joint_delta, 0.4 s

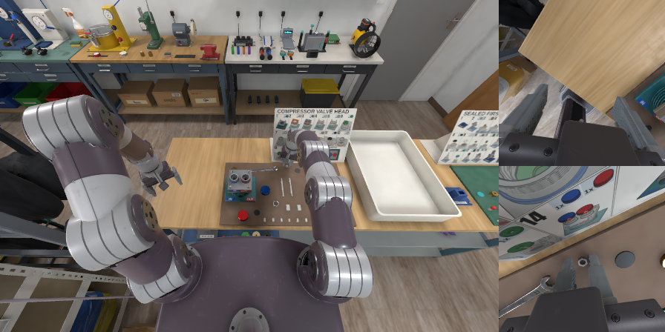R joints 2 81 11 38 0 51 14, 605 -210 35, -1 1 -100, -28 -96 0, 22. L joints 25 14 30 108 0 27 4, 364 331 216, 1 0 -100, 49 -87 0, 94. Torso joints 856. Base. Head 0 55. Camera 16 1 861, 57 0 -82, 0 -100 0

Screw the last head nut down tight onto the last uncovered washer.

R499524493483500499500500 B500500500 E500500
